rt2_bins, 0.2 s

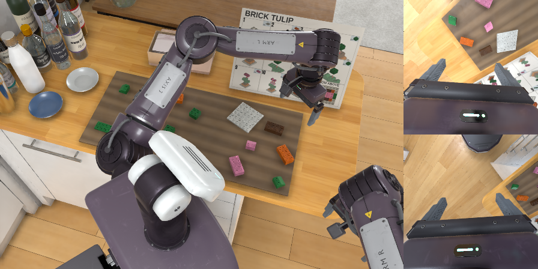R 409 -179 322, 0 0 -100, 0 100 0, 110. L 590 175 265, 0 1 -100, 0 100 1, 110. Base. Camera -20 -231 1176, 30 45 -84, 83 -56 0

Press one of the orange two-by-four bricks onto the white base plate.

0 127 130 129 128 128 128 0 127 130 128 128 128 128 0 128 129 128
